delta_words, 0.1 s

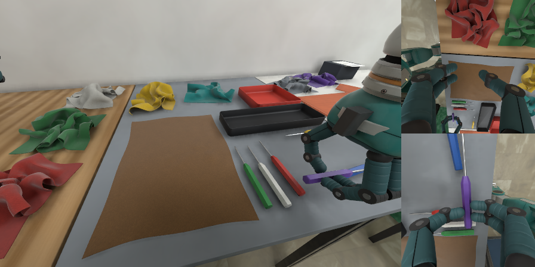R 206 206 143, 0 100 -1, 20 -1 -98, 9, tips 0 -15 129, 12 12 130, -12 12 130. L -222 38 134, 0 100 -1, -21 1 98, 39, tips 0 29 145, 12 -28 146, -12 -28 146. Base. Head -12 38. Camera 248, 0 61 79, 100 0 0

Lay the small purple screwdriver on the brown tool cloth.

R left 33 up 3 away 5 close 9t500502499i500498499m500498499 L right 0 open 1t500500500i500500500m500500500 B500500500
